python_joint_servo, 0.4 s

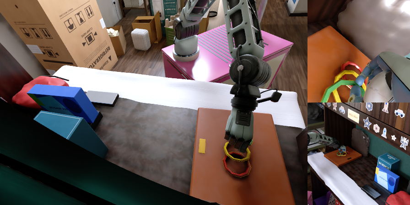R joints -84 39 -19 83 -30 19 54, 563 697 55, 13 12 -98, 69 70 18, 0, tips 16 29 91, 16 45 91, 5 37 54, -9 36 48, -18 35 44. Camera 818 821 526, -18 -65 -74, -90 41 -15
arm.servo_j([-1.465, 0.683, -0.324, 1.457, -0.529, 0.328, 0.939])
arm.gripper.move(0.000)
arm.move_thumb(0.016, 0.029, 0.091)
arm.move_index(0.016, 0.045, 0.091)
arm.move_middle(0.005, 0.037, 0.054)
arm.move_ring(-0.009, 0.036, 0.048)
arm.move_little(-0.018, 0.035, 0.044)

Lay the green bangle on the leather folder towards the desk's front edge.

arm.servo_j([-1.465, 0.684, -0.325, 1.459, -0.529, 0.325, 0.940])
arm.move_thumb(0.016, 0.033, 0.089)
arm.move_index(0.017, 0.041, 0.089)
arm.move_little(-0.018, 0.034, 0.044)
